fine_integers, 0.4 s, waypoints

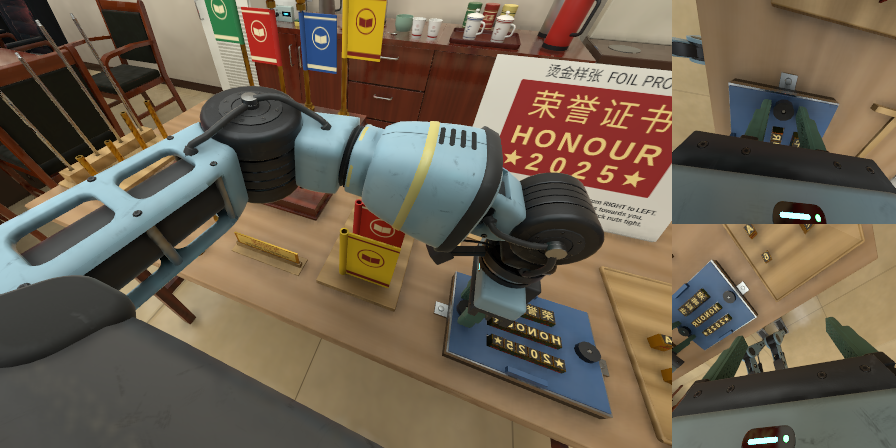R 367 -366 182, 1 0 -100, -32 -95 0, 110. L 451 -98 40, 0 0 -100, 100 -2 0, 36. Base. Head 23 49. Camera 208 30 439, 61 26 -75, 39 -92 0
36725,-36637,18234,30989,-5022,136,11000,45082,-9796,3985,-22428,-21990,82,3609,0,0,0,3984,8489

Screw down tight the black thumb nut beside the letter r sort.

36715,-36609,18238,30988,-5025,135,11000,45109,-9787,4024,-11670,-29129,52,3609,2,3,0,3979,8491
